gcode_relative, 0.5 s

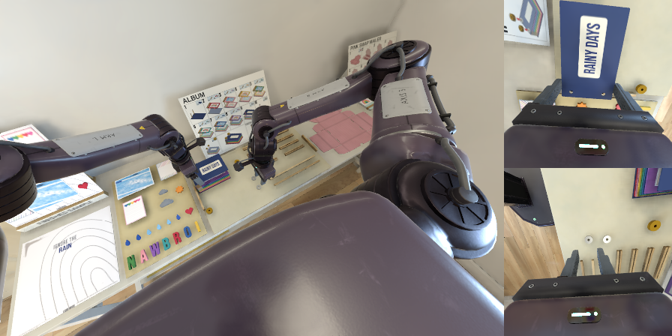R 377 -233 100, 0 0 -100, 100 -1 0, 35. L 540 -18 89, 0 -13 -99, -100 1 0, 99. Base. Head -31 58. Camera 116 -38 701, 45 -27 -85, -51 -86 0

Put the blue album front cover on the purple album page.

T2 G91 G1 X-0.1 Y-0.2 Z-5.0 A0.0 B0.0 C0.0 S87.7
